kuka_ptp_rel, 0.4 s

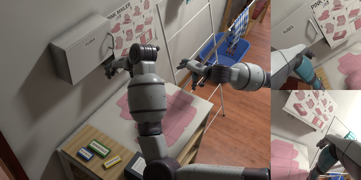R joints 39 45 -35 123 1 -87 63, 679 -278 1020, 33 -14 -93, 87 -35 36, 119, tips 21 -14 152, 30 130 154, 6 130 155. L joints 75 21 -38 91 32 -99 36, 825 94 1203, 0 0 -100, -100 0 0, 119, tips 22 14 152, 30 -130 154, 6 -130 154. Torso joints 543. Base. Camera 250 795 2094, 40 -56 -73, -81 -59 0

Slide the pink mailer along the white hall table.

R: PTP_REL {A1 0.04, A2 -0.05, A3 -0.04, A4 -0.04, A5 -0.02, A6 -0.02, A7 -0.02}
L: PTP_REL {A1 -0.01, A2 0.01, A3 0.02, A4 -0.05, A5 0.02, A6 0.05, A7 -0.03}
SET_base({forward -3.4, left -27.2, turn_left -0.34})
